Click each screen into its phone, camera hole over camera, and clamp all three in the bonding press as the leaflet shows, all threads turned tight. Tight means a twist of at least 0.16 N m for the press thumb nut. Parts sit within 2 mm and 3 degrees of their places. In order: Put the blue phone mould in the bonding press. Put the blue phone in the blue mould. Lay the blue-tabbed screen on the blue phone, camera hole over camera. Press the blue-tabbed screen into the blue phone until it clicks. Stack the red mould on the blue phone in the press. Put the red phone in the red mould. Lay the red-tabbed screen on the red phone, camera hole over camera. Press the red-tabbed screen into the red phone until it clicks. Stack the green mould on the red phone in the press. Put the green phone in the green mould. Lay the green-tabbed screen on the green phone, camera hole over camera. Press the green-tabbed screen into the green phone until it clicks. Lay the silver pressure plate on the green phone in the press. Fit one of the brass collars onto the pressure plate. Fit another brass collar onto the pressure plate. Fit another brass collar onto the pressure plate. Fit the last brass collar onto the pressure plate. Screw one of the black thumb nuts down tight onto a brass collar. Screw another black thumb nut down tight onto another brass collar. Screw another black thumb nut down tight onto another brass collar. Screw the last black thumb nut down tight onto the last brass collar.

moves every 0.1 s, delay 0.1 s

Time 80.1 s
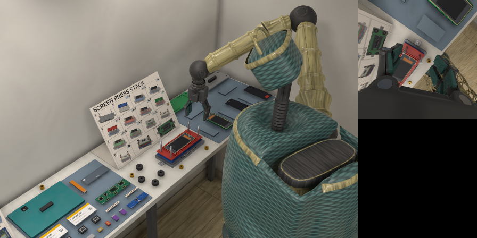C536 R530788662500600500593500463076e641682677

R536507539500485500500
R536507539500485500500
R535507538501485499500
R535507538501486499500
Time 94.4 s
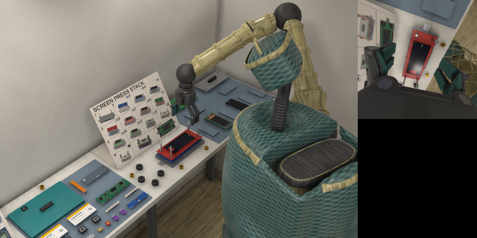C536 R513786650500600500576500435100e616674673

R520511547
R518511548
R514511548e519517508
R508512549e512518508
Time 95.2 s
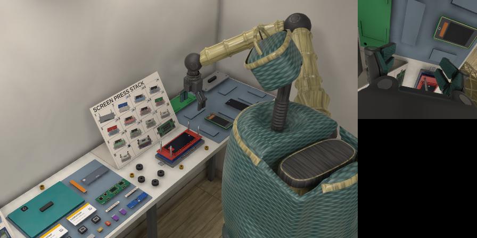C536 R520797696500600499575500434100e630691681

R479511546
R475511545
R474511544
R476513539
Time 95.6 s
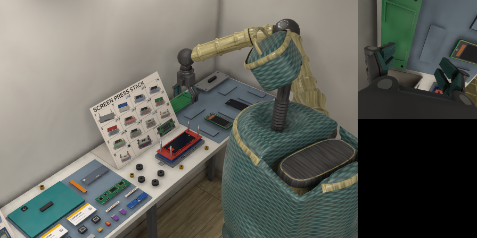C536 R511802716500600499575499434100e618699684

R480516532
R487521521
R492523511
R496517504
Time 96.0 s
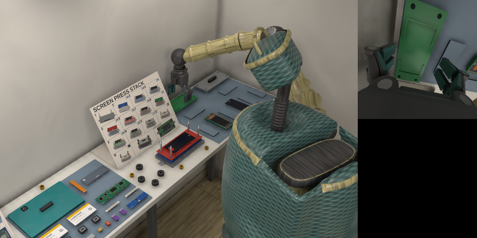C536 R505809726500600499575499434100e610706685

R498509500
R499503500
hold
hold
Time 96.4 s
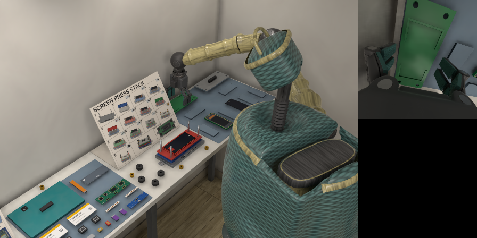C536 R505813727500600500575500434100e608709686

hold
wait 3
R499504499
R499509499
R499511500500499500500
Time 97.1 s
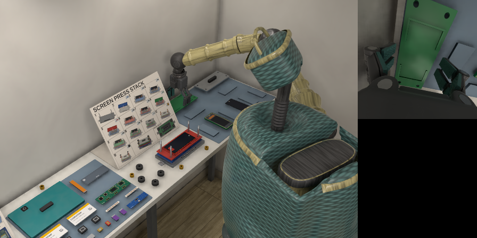C536 R504814726500600500575500434100e608709686

R500511500
R500508500
R500505500
R500502500
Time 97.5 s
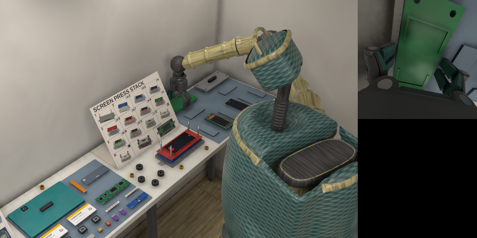C536 R504818727500600500576500435100e607712686

hold
R500499499500500500480
hold
hold
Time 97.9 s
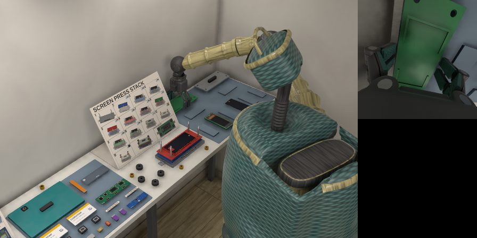C536 R504819727500600500576500435094e607712686

hold
R500500500
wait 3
R500494500
R500486499
R501472498
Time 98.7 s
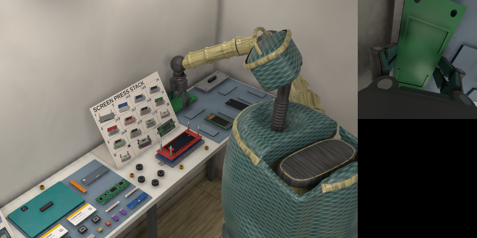C536 R504817727500600500576500435091e607711686

R504462495
R511460490
R520466482
R529476475e538481497
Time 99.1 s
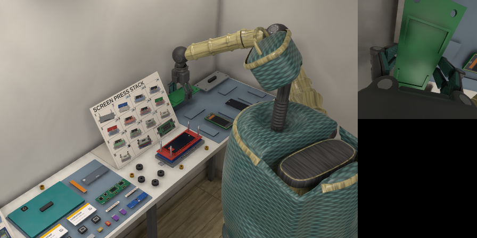C536 R509801722500600501576501435091e616700684

R536485469e543484497
R539491466
R540493465
R538495463
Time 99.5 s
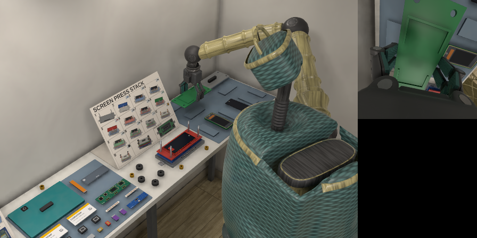C536 R523796710499600501576501435091e630694683

R536495461
R530494457
R522493453
R509493449
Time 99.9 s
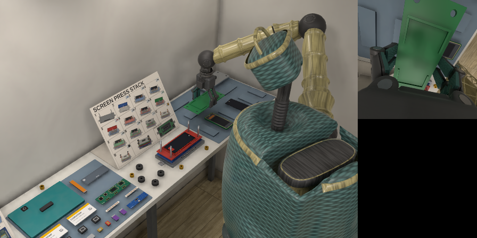C536 R539793690499600501576501435091e649687678

R497493447e498490496
R485494450
R477494453
R470494455
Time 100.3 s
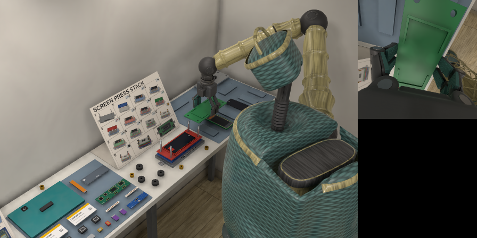C536 R534791669500600501576500435091e643682676

R466494457
R465495459
R465495460e458492496
R466495460e458493494
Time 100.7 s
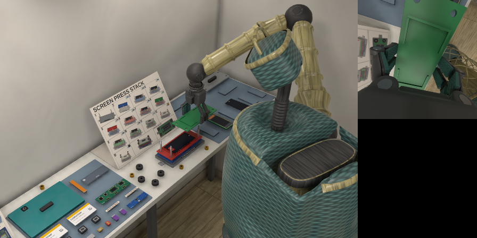C536 R519789651501600500576500435091e624676674

R467496461e459493493
R472501468500499501500
R480508477
R488514486
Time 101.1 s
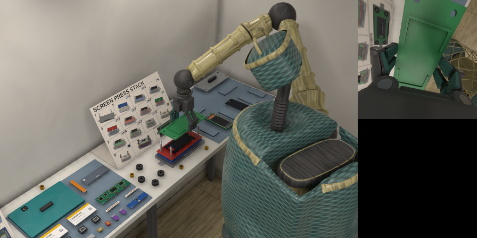C536 R508789637500600501576500435091e608674672

R494517493
R498514497
R500508499
R500503499
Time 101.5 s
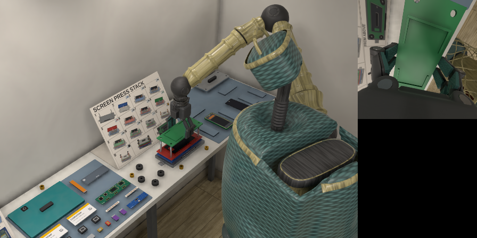C536 R506795635500600500576500435091e604676672

hold
hold
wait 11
R500500500
R500501500
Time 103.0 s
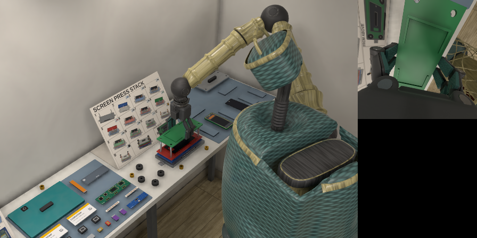C536 R506796635500600500576500435091e603677672

R500502500
R500503500
R500504500
R499505499
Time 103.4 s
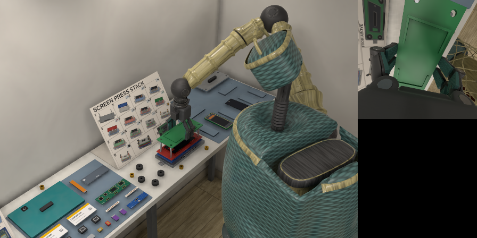C536 R506797635500600500576500435091e603677672

hold
R500500500
hold
hold
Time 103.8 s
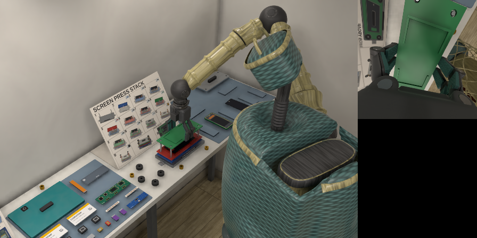C536 R506798635500600500576500435091e602678673

hold
hold
hold
R500504499500501500500
R500511499
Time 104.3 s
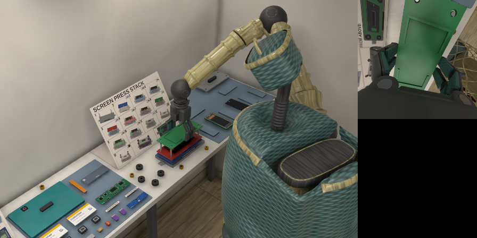C536 R506798635500600500576500435091e602678673

R500519500
R500523500
R500520500
R500513500
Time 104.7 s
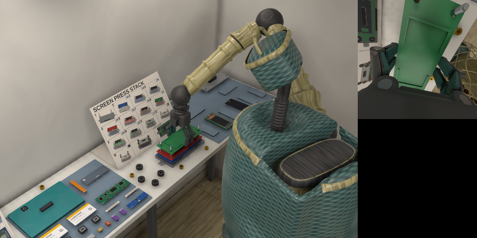C536 R506807635500600500576500435091e598682674

R500508499
R500506499e498506502
hold
hold
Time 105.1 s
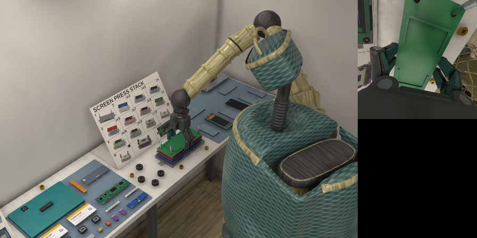C536 R506810635500600500576500435091e597684674

hold
hold
hold
R500500500500500500512
hold
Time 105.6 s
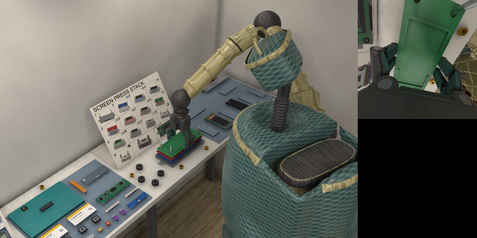C536 R506810635500600500576500435091e597684675

hold
hold
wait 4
R500493500
R500485500
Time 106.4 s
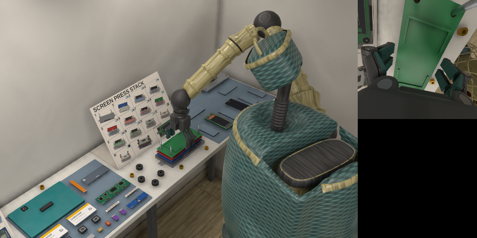C536 R506810635500600500576500435104e598683674

R502473501500498500500
R504464504500496500473
R511463511500490500500
R519469519500483500500
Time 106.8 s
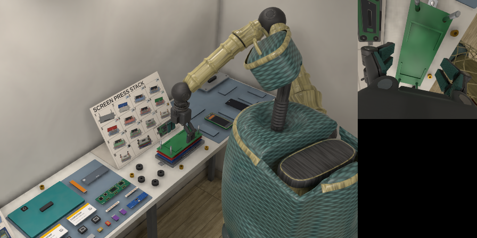C536 R507799636499600500577501437102e603678673

R527480529500476500500
R533490536500471499500e552515513
R536497538500468499500
R537499539500467499500
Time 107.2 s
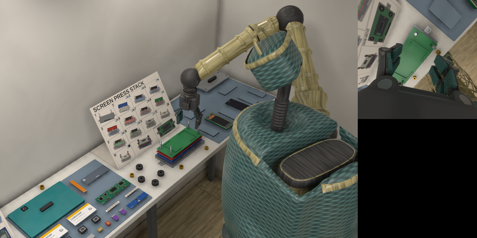C536 R518790648499600500594501467077e623680676

R537500539500466499500
R538499539500466499500
R538500539500467500500
R537500539500467500500e548521499
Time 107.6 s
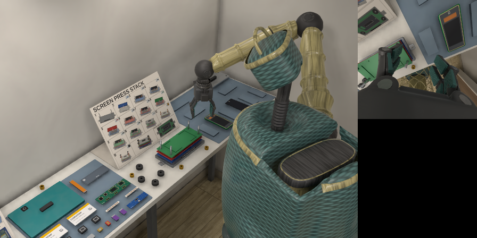C536 R534789665500600500599500517077e646688679

R536501538500467499500e542521498
R533505535500469499500e536519497
R527514528501475499500
R520522521501482500500
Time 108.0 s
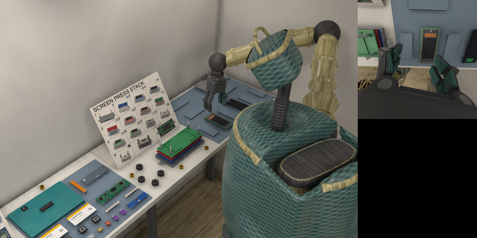C536 R551791683500600499576501565077e667699677

R512528513500489500500
R506532507501494499500
R502533502501497499500
R500529500
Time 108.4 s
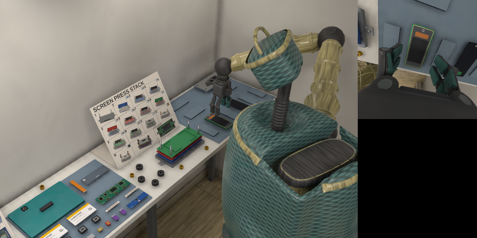C536 R556802688500600500566500575077e669703679

R500520500
R500510500
hold
hold
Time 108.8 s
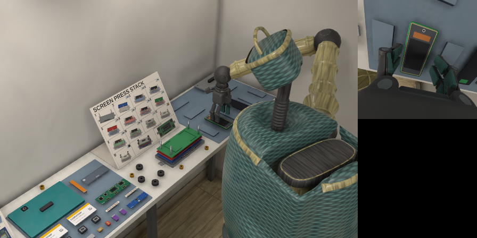C536 R556811688500600500565500576077e667707680

hold
hold
hold
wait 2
R499505499
